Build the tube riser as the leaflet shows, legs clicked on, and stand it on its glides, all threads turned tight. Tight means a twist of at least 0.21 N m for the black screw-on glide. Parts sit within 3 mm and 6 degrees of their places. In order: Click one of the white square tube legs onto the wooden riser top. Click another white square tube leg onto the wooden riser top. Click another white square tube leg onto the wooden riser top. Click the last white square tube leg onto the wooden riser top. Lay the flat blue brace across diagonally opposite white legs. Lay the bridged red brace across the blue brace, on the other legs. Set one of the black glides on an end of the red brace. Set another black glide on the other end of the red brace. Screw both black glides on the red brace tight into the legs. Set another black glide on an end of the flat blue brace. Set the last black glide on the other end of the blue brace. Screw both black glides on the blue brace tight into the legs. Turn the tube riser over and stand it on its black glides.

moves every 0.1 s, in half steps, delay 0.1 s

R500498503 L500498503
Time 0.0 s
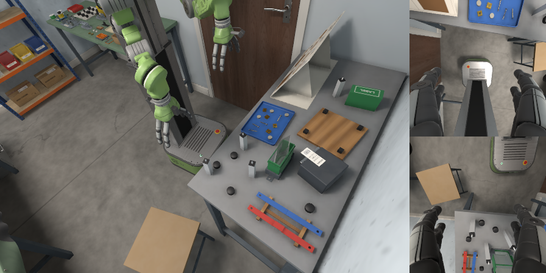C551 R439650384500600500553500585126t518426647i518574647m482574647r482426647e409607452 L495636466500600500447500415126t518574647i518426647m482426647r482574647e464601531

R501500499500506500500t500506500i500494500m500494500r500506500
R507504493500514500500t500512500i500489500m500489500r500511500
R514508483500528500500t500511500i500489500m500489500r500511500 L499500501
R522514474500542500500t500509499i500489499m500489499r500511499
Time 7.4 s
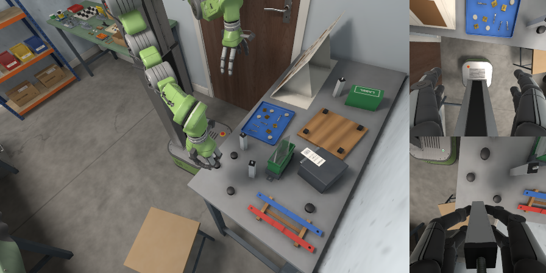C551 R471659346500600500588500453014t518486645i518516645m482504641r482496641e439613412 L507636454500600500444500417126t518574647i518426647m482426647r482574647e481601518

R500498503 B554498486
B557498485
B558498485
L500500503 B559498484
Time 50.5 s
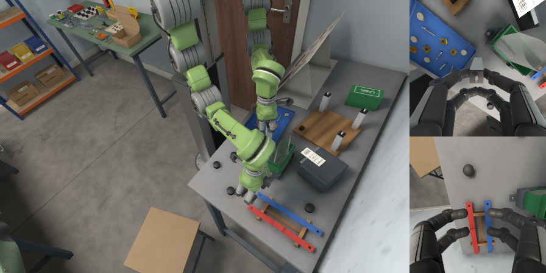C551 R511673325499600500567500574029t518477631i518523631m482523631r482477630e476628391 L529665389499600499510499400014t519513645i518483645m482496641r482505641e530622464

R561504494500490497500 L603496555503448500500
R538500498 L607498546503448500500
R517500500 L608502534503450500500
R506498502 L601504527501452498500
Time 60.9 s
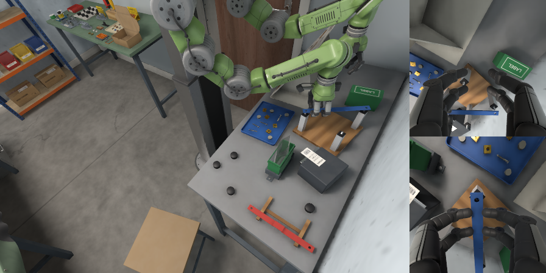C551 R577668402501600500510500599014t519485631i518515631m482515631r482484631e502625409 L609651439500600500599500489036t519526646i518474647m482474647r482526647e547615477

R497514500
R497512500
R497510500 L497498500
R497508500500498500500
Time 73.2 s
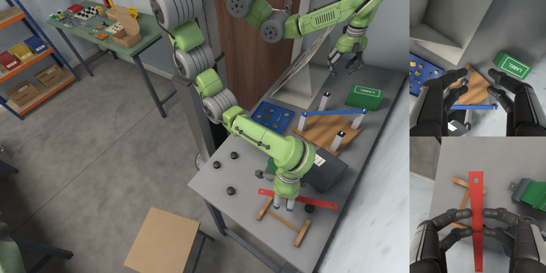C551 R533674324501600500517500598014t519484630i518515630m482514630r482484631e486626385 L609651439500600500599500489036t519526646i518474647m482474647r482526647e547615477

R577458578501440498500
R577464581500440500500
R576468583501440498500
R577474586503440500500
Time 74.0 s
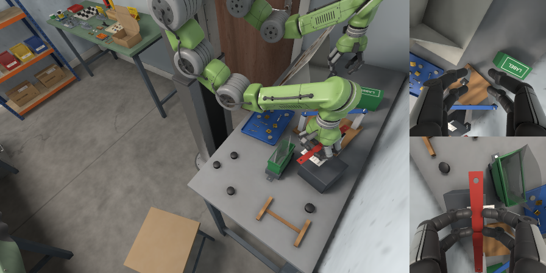C551 R565663358500600501436500577014t519484630i518515630m482514630r482484631e499620394 L609651439500600500599500489036t519526646i518474647m482474647r482526647e547615477

R576490587501440498500
R574494589501440498500
R573498588501442498500
R569506583501444498500
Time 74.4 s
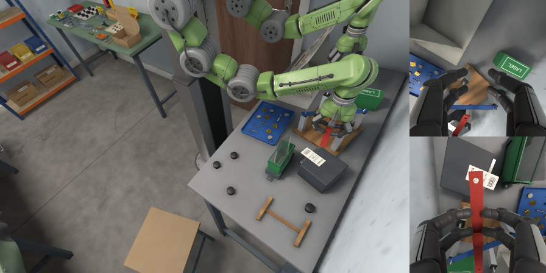C551 R579662374500600501413499548014t519484630i518515630m482514630r482484631e507617397 L609651439500600500599500489036t519526646i518474647m482474647r482526647e547615477

R562512578502446497500
R550518564502456497500
R537520548501468498500
R520520527501480498500
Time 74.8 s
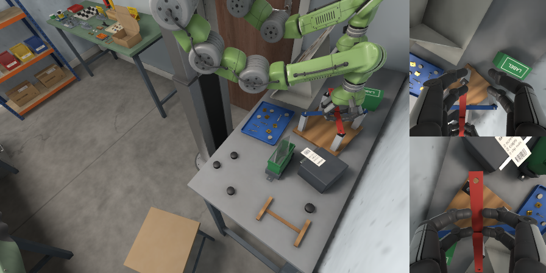C551 R591665389499600502401499515014t519484630i518515630m482514630r482484631e516613402 L609651439500600500599500489036t519526646i518474647m482474647r482526647e547615477

R508516510
R500508500501498498500
hold
R496498499501500498500
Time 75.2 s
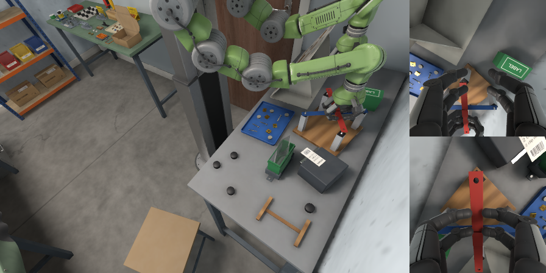C551 R594668391499600502400499509014t519484630i518515630m482514630r482484631e518613404 L609651439500600500599500489036t519526646i518474647m482474647r482526647e547615477

hold
hold
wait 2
R497498498
hold
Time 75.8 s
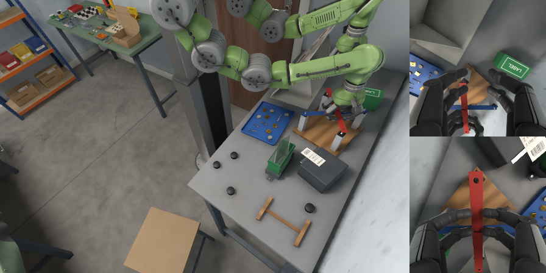C551 R594668391500600502400500509014t519484630i518515630m482514630r482484631e518613404 L609651439500600500599500489036t519526646i518474647m482474647r482526647e547615477

hold
R496496499
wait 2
R497500500
R497502500
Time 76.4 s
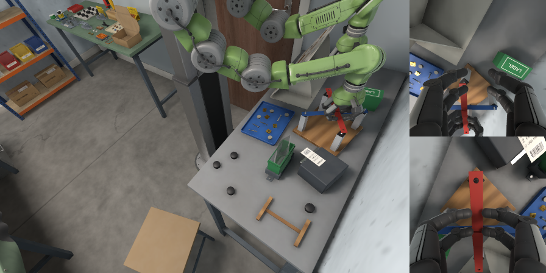C551 R593668391500600502400500509014t519484630i518515630m482514630r482484631e518613403 L609651439500600500599500489036t519526646i518474647m482474647r482526647e547615477

R497506500500500497500
R497508500
R497510500500500497500
R497512500i500486492r500517489
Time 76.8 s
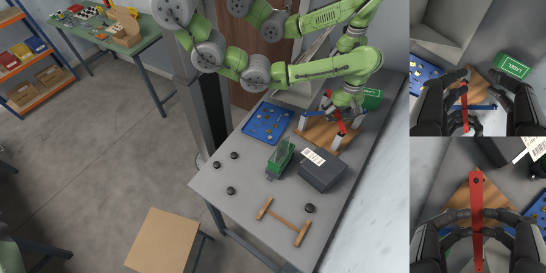C551 R593669391501600502400501509014t519484630i518515630m482514630r482484631e517614404 L609651439500600500599500489036t519526646i518474647m482474647r482526647e547615477

R496514499
R496512499
R497508500
R498506499
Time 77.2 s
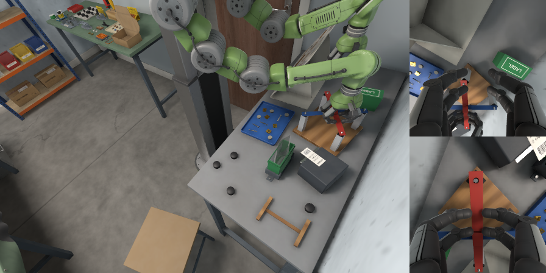C551 R593672391501600502400501509014t519484630i518515630m482514630r482484631e516615404 L609651439500600500599500489036t519526646i518474647m482474647r482526647e547615477

hold
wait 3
R497500500t500508496i500486493m500486492r500515492
Rt500502503i500493501m500491500r500510499
Rt500485514i500514515m500513515r500489514
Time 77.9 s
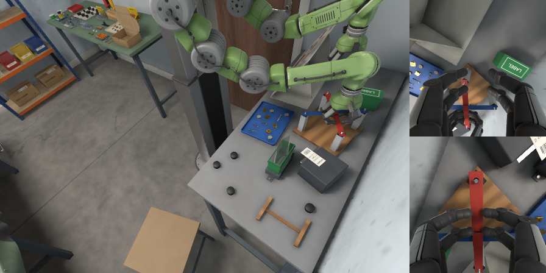C551 R593673391502600502400501509014t519484630i518515630m482515631r482484631e516615404 L609651439500600500599500489036t519526646i518474647m482474647r482526647e547615477

Rt500457519i500543519m500542519r500459519
Rt500446513i500557513m500557513r500444513
Rt500461503i500543503m500544503r500456503
Rt500482498
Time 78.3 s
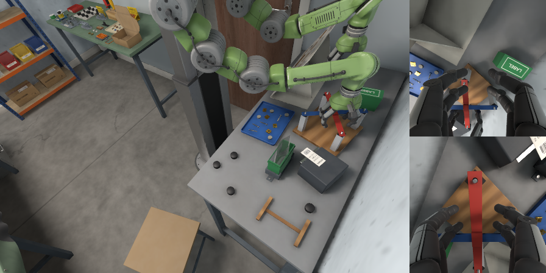C551 R593673391501600502400501509086t519447649i518549650m482548650r482451650e516615404 L609651439500600500599500489036t519526646i518474647m482474647r482526647e547615477

Rt500492498i500510497m500510497r500490497
Ri500505499
hold
hold
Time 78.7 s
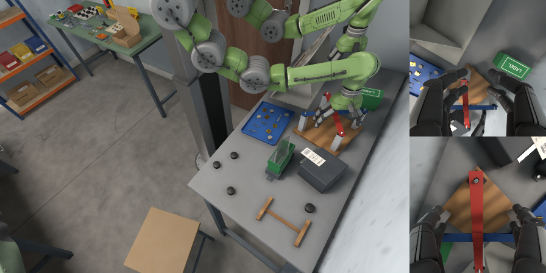C551 R593673391501600502400501509126t519427647i518573647m482572647r482428647e516615404 L609651439500600500599500489036t519526646i518474647m482474647r482526647e547615477

R497492498t499505500i500497500m500497500r500503500
R496482495t499512500i500491500m500491500r500509500
R492476484t500512500i500489500m500488500r500512500
R486474468500504500500t500510500i500489500m500489500r500511500
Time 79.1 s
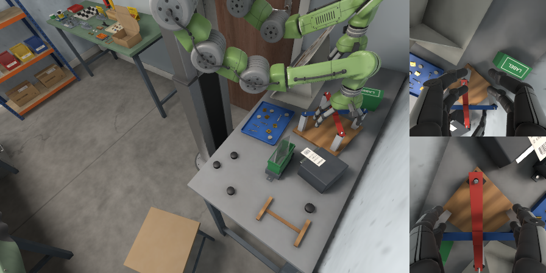C551 R593671390501600502400501509117t518434647i518568647m482567647r482433647e516614403 L609651439500600500599500489036t519526646i518474647m482474647r482526647e547615477

R477476445500508500500t500506500i500490500m500489500r500511500
R470482425500512500500t500505500i500490500m500489500r500511500
R460492411500516500500t500504500i500490500m500489500r500512500
R454502402499518502500t500505500i500490500m500489500r500511500
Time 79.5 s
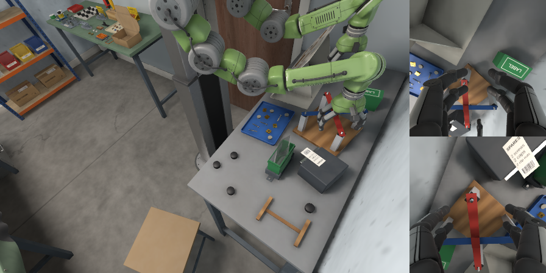C551 R590667380502600502401502514098t518443647i518557647m482556647r482445647e514614399 L609651439500600500599500489036t519526646i518474647m482474647r482526647e547615477

R446506399499520502500t500507500i500490500m500489500r500512500
R444508399499520502500t500508500i500489500m500488500r500512500
R441510403499520502500t500508500i500489500m500488500r500512500
R440514404497518500500t500508500i500489500m500488500r500512500
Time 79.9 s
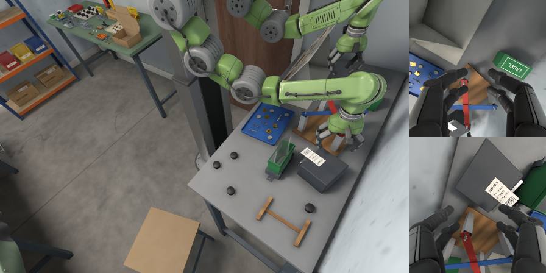C551 R580668360501600502404501527078t518450647i518545647m482542647r482458647e509616392 L609651439500600500599500489036t519526646i518474647m482474647r482526647e547615477

R439518406497518500500t500509500i500488500m500494500r500505500
R438520407499520502500t500508500i500495500m500495500r500505500
R440526409499520502500t500511500i500494500m500496500r500503500
R443532411497518500500t500504499i500492498m500493498r500507498
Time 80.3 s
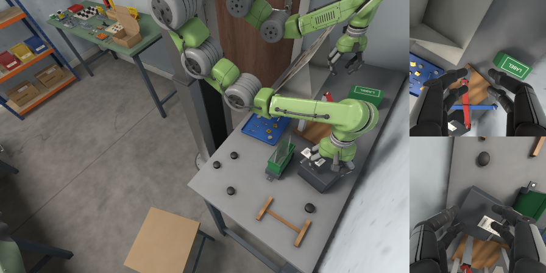C551 R566673338501600501409500542054t518462647i518532647m482532647r482468647e503616382 L609651439500600500599500489036t519526646i518474647m482474647r482526647e547615477

R450536426497516500500t500519495i500469490m500471490r500529490
R462532439497514500500t500504500i500499500m500499500r500501500
R473528459499510502500t500510498i500491498m500491498r500509498
R483520476500506500500t500496502i500515504m500514504r500485504
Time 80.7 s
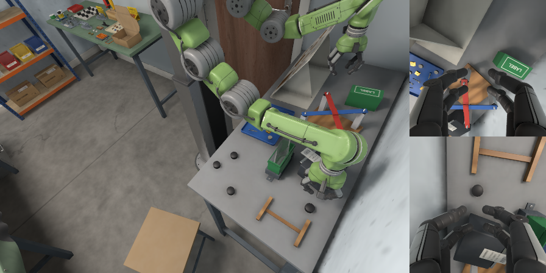C551 R558679324500600500414500551022t518475644i518514643m482515642r482486642e501616378 L609651439500600500599500489036t519526646i518474647m482474647r482526647e547615477

R491510489498504499500t500497501
hold
Rr500496501
hold
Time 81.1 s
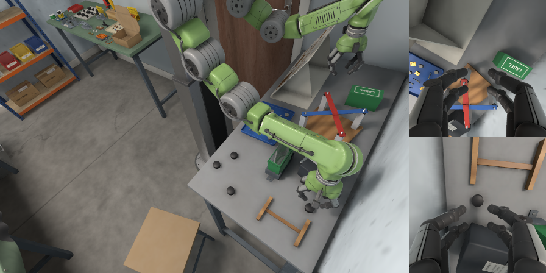C551 R555682320500600500416500553039t518472646i518527646m482527646r482472646e501616376 L609651439500600500599500489036t519526646i518474647m482474647r482526647e547615477

hold
hold
R499498504
hold
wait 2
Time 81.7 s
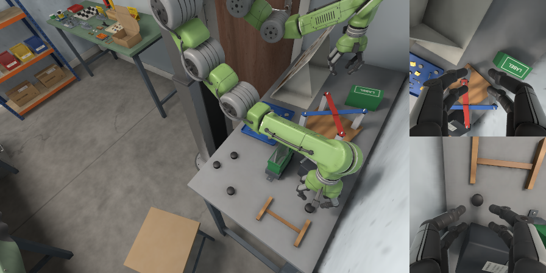C551 R556682321500600500415500553041t518471646i518528647m482528646r482471646e501616376 L609651439500600500599500489036t519526646i518474647m482474647r482526647e547615477

R499506502
R500512500
R499524502
R499534502
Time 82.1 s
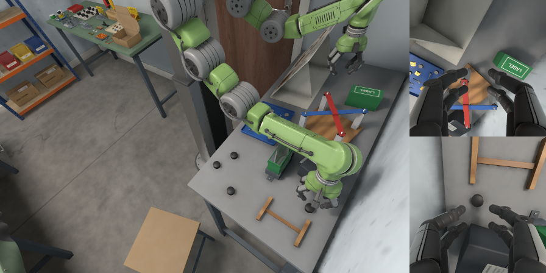C551 R556685321500600500415500553041t518471646i518528647m482528646r482471646e501616376 L609651439500600500599500489036t519526646i518474647m482474647r482526647e547615477

R499542502
R499544502500500500500
R499540502
R499532502
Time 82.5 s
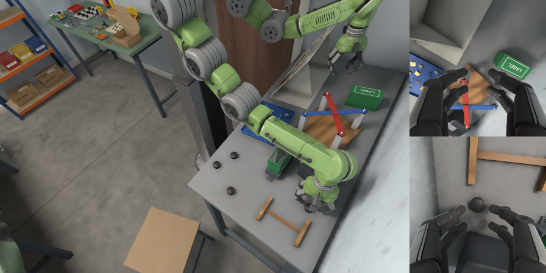C551 R556694321500600500415500553041t518471646i518528647m482528646r482471646e502616375 L609651439500600500599500489036t519526646i518474647m482474647r482526647e547615477

R499520502
R499512502
hold
hold
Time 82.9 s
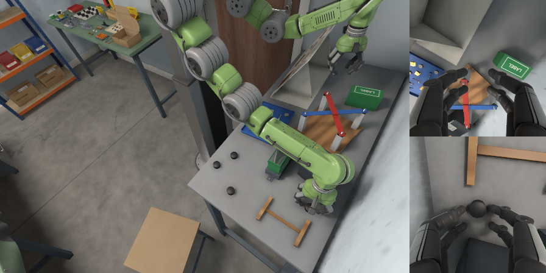C551 R556697321500600500415500553041t518471646i518529647m482528646r482471646e503616374 L609651439500600500599500489036t519526646i518474647m482474647r482526647e547615477

hold
R499496502t500505500i500495500m500496500r500505500 L499498502t500503500i500497500m500497500r500503500
L499496502
Ri500495500 L499498502
Rt500504500i500495500m500496500r500505500 Le501496498
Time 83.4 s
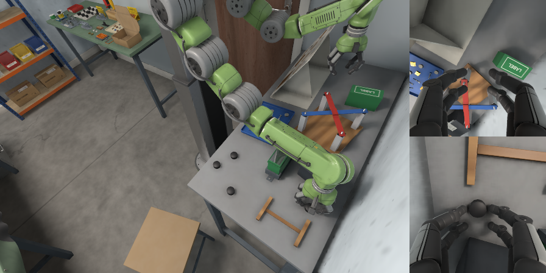C551 R556697321500600500415500553035t518475646i518526647m482526646r482474646e503616374 L609651439500600500599500489040t519528646i518472647m482472647r482528647e547615477

Rt500504500i500495500m500496500r500505500
R497496500t500504500
R496488499t500501500i500498499m500499500r500501500
R495476494500502500500t500517493i500474489m500477491r500523490 L496498499
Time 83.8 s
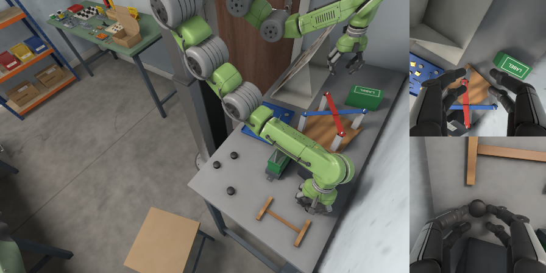C551 R556697321500600500415500553029t518478647i518523647m482521646r482480646e503616374 L609651439500600500599500489042t519529646i518471647m482471647r482529647e547614477

R485466480500506500500t500532483i500455473m500458475r500542474e501498496 L487498494500502500500e494494501
R472462463500512500500t500538478i500450465m500455468r500545467e490498483 L477498484500504500500e489490502
R454464443500520500500t500533482i500455471m500473482r500527482 L459500471500510500500e480490501
R439470430500524500500t500530485i500458476m500477487r500523487e494488477 L443502460500514500500e472488505
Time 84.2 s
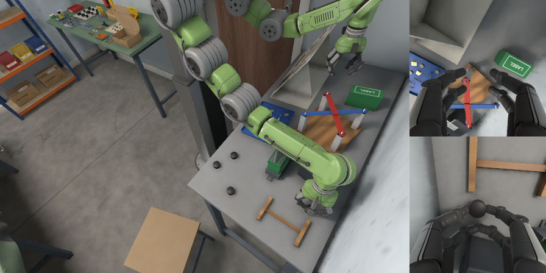C551 R552690315500600500419500558024t518480645i518520646m482505639r482496639e500615371 L606651437500600500599500487042t519529646i518471647m482471647r482529647e544613477

R426476424500526500500t500527488i500461480m500480490r500519490e478486458 L424508449500518500500e465486507
R416482424500528500500t500525489i500464482m500482491r500517491e472486456 L411514442500522500500e465492507
R410484427500530500500t500523491i500467485m500485493r500514493 L404516442498524499500
R404488435500530500500t500520493i500470487m500488495r500511495 L403518444497522500500
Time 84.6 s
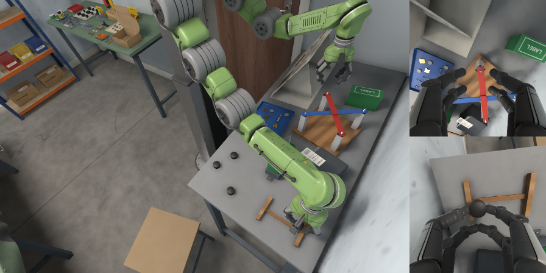C551 R537686299500600500431500573024t518480646i518521646m482506641r482496640e494612363 L590653426501600501596500473042t519529646i518471647m482471647r482529647e537611479

R400488444499530502500t500518493i500473489m500491496r500508496 L400522447499522502500
R397486452499530502500t500515495i500477492m500495498r500505498 L402522448499522502500
R394486460499530502500t500511496i500483494m500499500r500500501 L401522450499524502500
R388484468500530500500t500508498i500486496m500504502r500497502 L400522452499524502500
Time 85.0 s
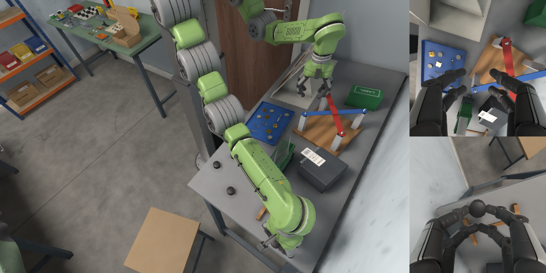C551 R516684288500600500449500586025t518480646i518521646m482507642r482495641e485612359 L570657414501600500591499458042t519529646i518471647m482471647r482529647e533615480

R387484480500530500500t500507498i500489497m500506502r500494502 L398524453499522502500
R386486491499530502500t500505499i500491498m500507502r500493502 L400526454499522502500
R385484500499530502500i500493498m500507502r500493502 L400524454499524502500
R387482511500528503500t500504499i500494499m500506502r500494502 L399524456499524502500
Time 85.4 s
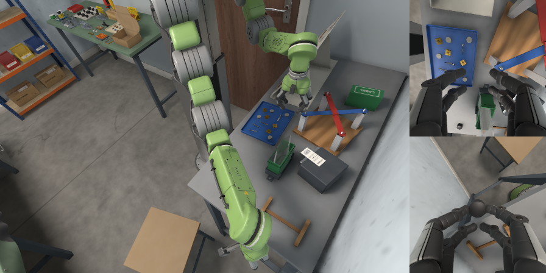C551 R493681284500600500468500595027t518478647i518521647m482513644r482489644e475615360 L549662404501600501583499444042t519529646i518471647m482471647r482529647e532618476

R389480522502528501500t500506498i500492498m500502501r500498501 L399526456499522502500
R392480532500530500500t500509497i500488497m500496499r500504499 L401528457499522502500
R396478547500530500500t500510497i500486496m500493498r500507498 L401528457498522503500
R401476558500530503500i500486495 L399528456499524502500
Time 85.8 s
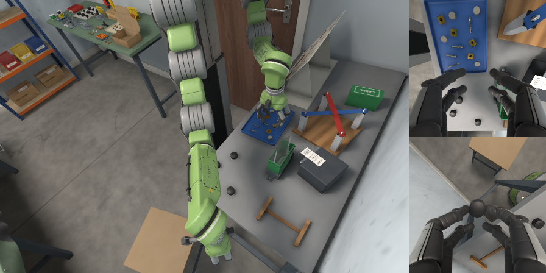C551 R470677288501600499489501599026t518479647i518521647m482514645r482487645e465620367 L528668395501600501573500431042t519529646i518471647m482471647r482529647e529620469

R410476569502530501500t500508497i500488496m500498499r500502499 L399528456499524502500
R417476576502530501500t500506498i500490497m500503501r500497501 L399528456499522502500
R426474588502528501500t500505499i500492498m500505502r500495502 L402530455498522503500
R436472594502528501500t500505499i500494498m500506502r500494502 L406532456498522503500
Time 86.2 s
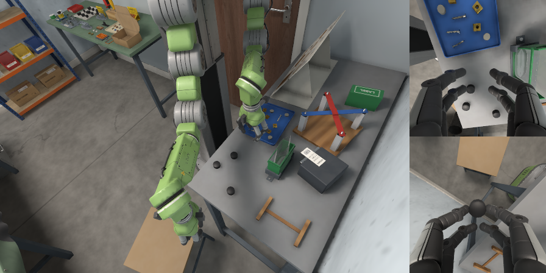C551 R452673302500600499510501599026t518478647i518521647m482512644r482490644e460625380 L507674385501600501561500421042t519529646i518471647m482471647r482529647e523620458

R450474602502530501500t500504499i500495498m500505501r500495501 L416530460497520500500
R461476604502530501500i500496499m500504501r500496501 L430526468497518500500
R474480599503526500500 L451520476499512502500
R483484586503522500500t500507498i500491497m500497499r500503499 L470514484499508502500
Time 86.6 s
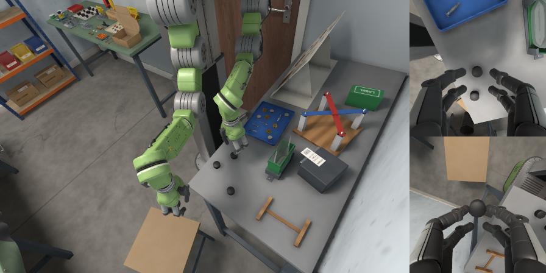C551 R442668320500600499528501596027t518478647i518522647m482517646r482485645e460627393 L492680378501600501550500413042t519529646i518471647m482471647r482529647e517619451

R494490564502516501500t500510497i500485495m500491497r500508497 L487506491
R497496542503510502500i500484495r500509497
R499500522t500510497 L502498501499500502500
Rt500508497i500488497m500501500r500500501
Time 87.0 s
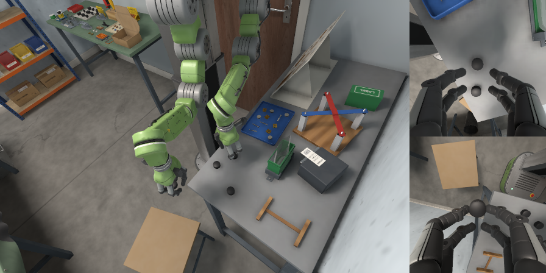C551 R440666333500600499540501592026t518479647i518521647m482511644r482490643e462627404 L488682376501600500547500412042t519529646i518471647m482471647r482529647e515618448

R500500503t500507498i500491498m500504502r500496502
Rt500506498i500492498m500506502r500494502
Rt500505498i500493498r500495501 L500500503
Rt500504499i500494498m500504501r500496501
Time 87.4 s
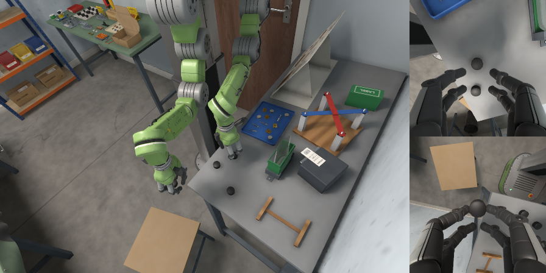C551 R440666334500600500540500592026t518479647i518522647m482513645r482489645e462627404 L488682376500600500547500412042t519529646i518471647m482471647r482529647e515618448

R502498504m500503501r500497501
R502498504t500505499i500492498m500501500r500499500
Rt500507498i500489497m500497499r500503499
R500498503
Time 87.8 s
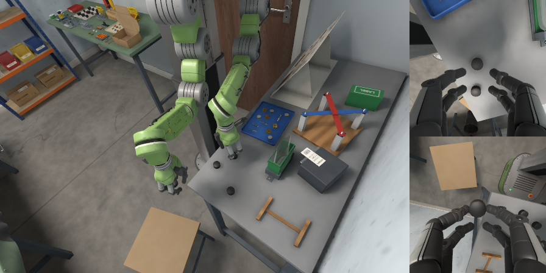C551 R440666334500600500540500592027t518478647i518522647m482516646r482485646e462627404 L488682376500600500547500412042t519529646i518471647m482471647r482529647e515618448

Ri500490497m500498499r500502499
Ri500492498
Rt500505499i500494499m500503501r500497501 L500502503
L499508502
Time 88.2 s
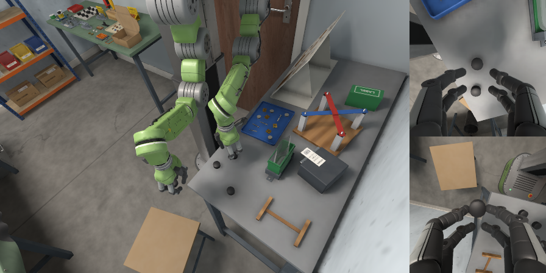C551 R440666334500600500540500592027t518478647i518521647m482514644r482488644e462627404 L488682376500600500547500412042t519529646i518471647m482471647r482529647e515618448

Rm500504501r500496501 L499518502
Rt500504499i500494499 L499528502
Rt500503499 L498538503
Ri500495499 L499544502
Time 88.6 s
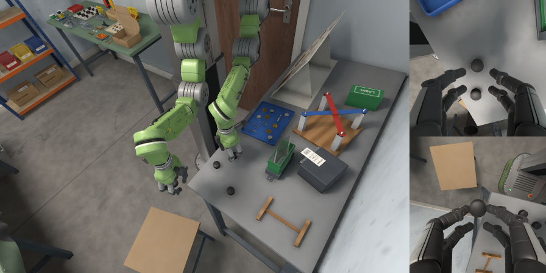C551 R440666334500600500540500592027t518479647i518522648m482518646r482484645e462627404 L488688376500600500547500412042t519529646i518471647m482471647r482529647e515619448

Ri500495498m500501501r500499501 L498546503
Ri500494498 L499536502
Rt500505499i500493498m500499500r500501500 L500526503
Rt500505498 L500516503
